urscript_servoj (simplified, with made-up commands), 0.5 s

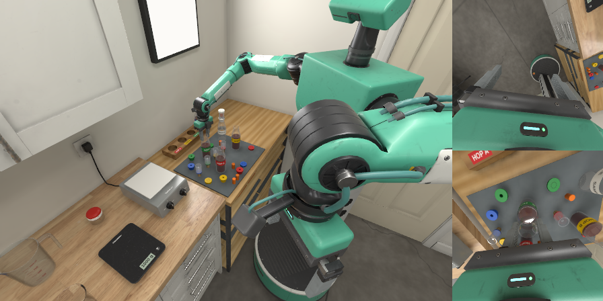R joints 55 73 -80 101 -105 69 -93, 494 -469 165, 0 1 -100, -84 -54 0, 39. L joints -24 127 29 95 123 -87 21, 542 450 589, 0 0 -100, 0 -100 0, 110. Torso joints 886. Base. Camera 689 583 932, -23 -74 -64, -95 30 -1
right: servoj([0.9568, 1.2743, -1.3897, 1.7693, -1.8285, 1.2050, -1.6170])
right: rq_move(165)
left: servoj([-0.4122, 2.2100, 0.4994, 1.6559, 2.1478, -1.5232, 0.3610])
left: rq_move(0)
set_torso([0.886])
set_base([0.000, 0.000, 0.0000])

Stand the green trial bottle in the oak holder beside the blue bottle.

right: servoj([1.0280, 1.3605, -1.3156, 1.7053, -1.7140, 1.3074, -1.7936])
right: rq_move(189)
set_base([0.000, 0.000, 0.0005])
